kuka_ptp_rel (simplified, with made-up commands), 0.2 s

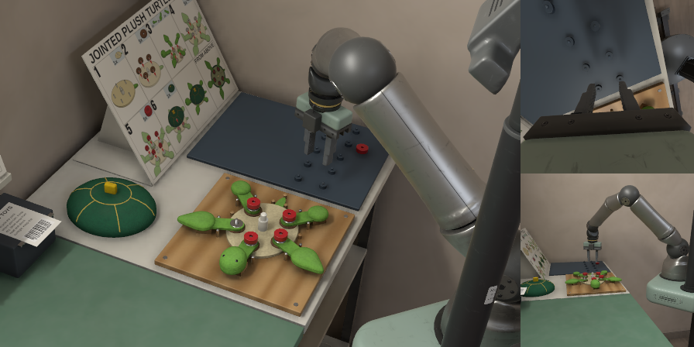R joints -47 44 -56 102 42 59 41, 552 67 63, 0 0 -100, -92 -39 0, 40. Torso joints 454. Base. Camera -707 787 1104, 72 -34 -61, -38 -92 6

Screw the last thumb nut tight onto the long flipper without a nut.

PTP_REL {A1 7.03, A2 -0.18, A3 3.43, A4 -2.53, A5 -2.21, A6 -0.19, A7 -17.71}
